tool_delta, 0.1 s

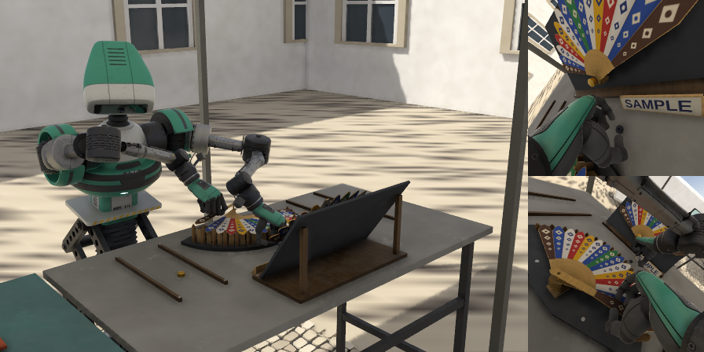R -175 685 1879, 8 99 12, 87 -1 -49, 9, tips 18 29 106, 18 62 109, 6 44 69, -10 41 61, -21 40 55. L 18 727 1715, 0 100 1, -99 0 17, 18, tips 17 -24 106, 17 -70 108, 7 -43 74, -10 -41 66, -21 -39 59. Base. Camera 757, 0 28 96, 100 1 0

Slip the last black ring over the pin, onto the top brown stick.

R500501503500500500497t500501499i501496499m500500500r500500501l500500500 L500500501500500500501t499500500i500500500m500500500r500500500l500500500
